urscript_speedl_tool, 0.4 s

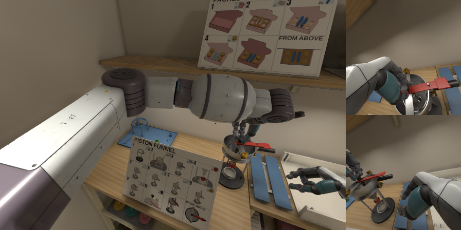R 492 521 331, -68 65 35, 46 0 89, 10, tips 21 37 153, 23 80 154, 8 54 93. L 315 410 478, 0 100 1, 11 1 -99, 15, tips 21 -39 153, 34 -75 155, 9 -73 154. Base. Camera 696, 0 52 85, 100 0 0

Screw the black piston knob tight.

speedl(in_tool([0.000, 0.000, 0.000, 0.00, 0.00, 0.00]), a=5) # right
rq_move(233) # right
set_thumb([0.000, 0.000, 0.000]) # right
set_index([0.000, 0.000, 0.000]) # right
set_middle([0.000, 0.000, 0.000]) # right
speedl(in_tool([-0.001, 0.001, 0.028, 0.00, 0.00, 0.00]), a=5) # left
rq_move(254) # left
set_thumb([0.000, 0.000, 0.000]) # left
set_index([0.000, 0.000, 0.000]) # left
set_middle([0.000, 0.000, 0.000]) # left
set_base([0.000, 0.000, 0.000])
